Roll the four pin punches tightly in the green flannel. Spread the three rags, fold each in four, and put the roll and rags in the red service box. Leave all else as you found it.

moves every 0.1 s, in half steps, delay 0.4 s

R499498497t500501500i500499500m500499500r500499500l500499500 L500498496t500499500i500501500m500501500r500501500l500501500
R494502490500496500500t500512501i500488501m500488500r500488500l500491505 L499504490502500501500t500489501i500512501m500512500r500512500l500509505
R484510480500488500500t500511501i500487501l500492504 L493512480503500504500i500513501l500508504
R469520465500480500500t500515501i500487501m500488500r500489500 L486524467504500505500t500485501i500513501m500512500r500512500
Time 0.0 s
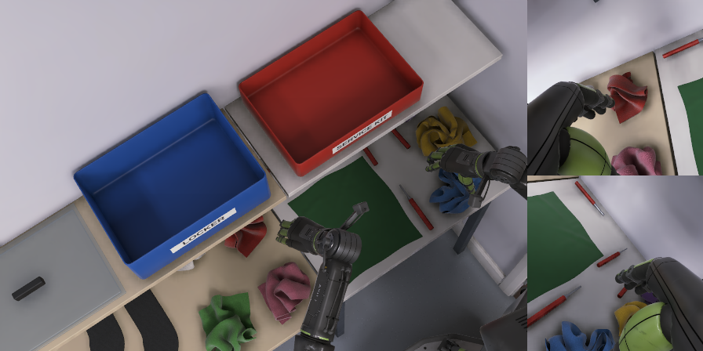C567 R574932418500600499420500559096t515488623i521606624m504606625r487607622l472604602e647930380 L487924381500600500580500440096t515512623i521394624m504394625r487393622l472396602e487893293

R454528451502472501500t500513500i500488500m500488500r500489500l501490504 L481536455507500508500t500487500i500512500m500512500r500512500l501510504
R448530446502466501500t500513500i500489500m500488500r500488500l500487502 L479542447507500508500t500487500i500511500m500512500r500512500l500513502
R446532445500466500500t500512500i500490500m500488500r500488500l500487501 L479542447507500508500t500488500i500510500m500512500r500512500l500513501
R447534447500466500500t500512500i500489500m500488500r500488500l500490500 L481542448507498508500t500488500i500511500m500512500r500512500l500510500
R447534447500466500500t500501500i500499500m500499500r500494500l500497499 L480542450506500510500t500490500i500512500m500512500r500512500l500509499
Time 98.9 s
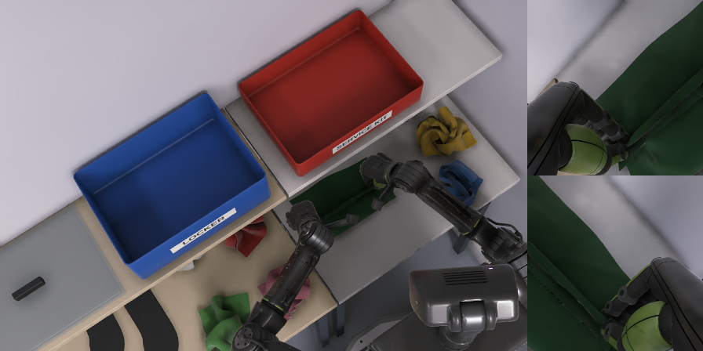C567 R529978435501600500429500570000t515536623i523547625m503545624r487547622l473549610e606953379 L486977408500600499536499407000t514461625i522450625m503452626r488453622l472451609e454929319

R504500497 L501502494
R506498494 L503502490
R509498491500502500500 L502502488
R509498491 L502502488
R508500491 L504502489
R507500492 L504502489
R508498493 L502502488
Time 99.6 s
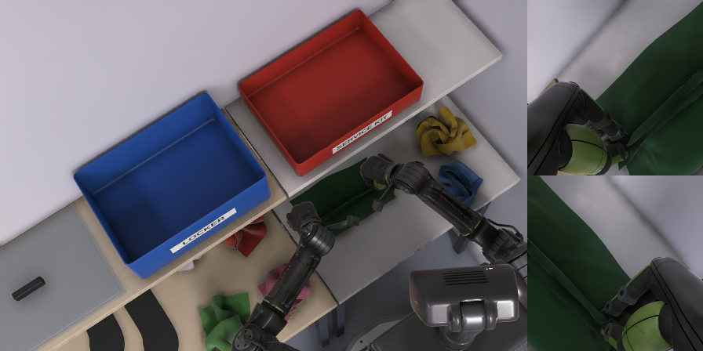C567 R529978434500600500429500570000t515536623i523547625m503545624r487547622l473549610e606953378 L487977407500600500536500407000t514461625i522450625m503452626r488453622l472451609e454930318

R509498491 L502502488
R509500491 L503502486
R509500491 L502502488
L500502491
hold
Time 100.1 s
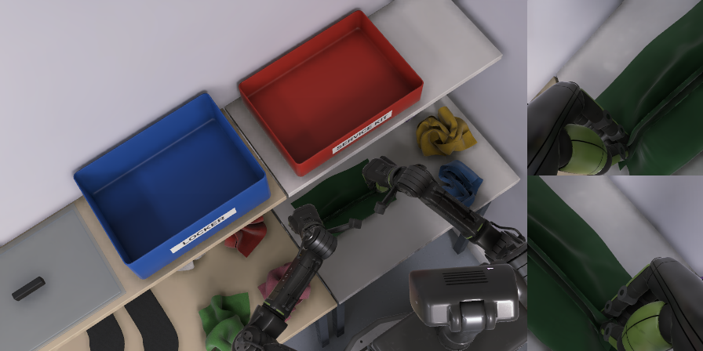C567 R530978432500600500429500571000t515536623i523547625m503545624r487547622l473549610e608954376 L488977406500600500536500407000t514461625i522450625m503452626r488453622l472451609e454930317

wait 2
R503498499t503521492i497488494m502496497r500502500l499502500 Lt504472487i497515493m502507495r500498500l500498500
Rt501510497i498499498m501505499r500508500l499505500 L499500497t502487494i499503498m501498498r499492500l500494501
R501496498t501499501i499510500m500514501r500512500l499513500 L499500497497500501500t500503499i498492500m501488500r500488500l500488501
Rt501494502i502515502m500515501l500511500 L501498498t499509500i496489500m501487500l500487500
R498496499t500491502i501512500m501514501r500509500 Lt500512501i498489499m501488500r500491500l500494499
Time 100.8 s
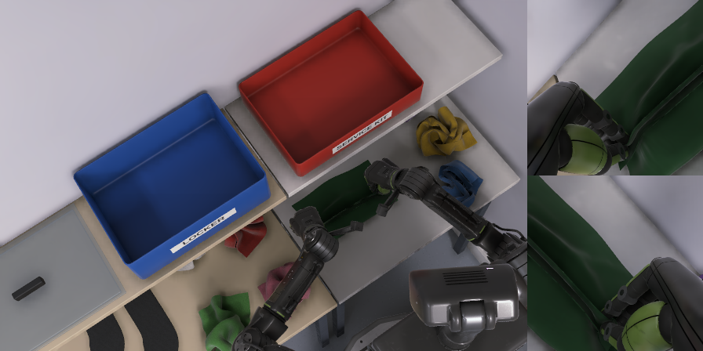C567 R531978431500600500429500571000t515536623i523548625m503545624r487547622l473549610e609954375 L489977404500600500536500407000t514461625i522450625m503452626r488453622l472451609e454931316

Rt500494501i500507500m501506500l501505500 L503496499i499492500m501494500l501495499
R497496496t500498500i500500499m500501500 Lt500503500i499497500m500499500
Li500501500
L500496500t500499500
hold
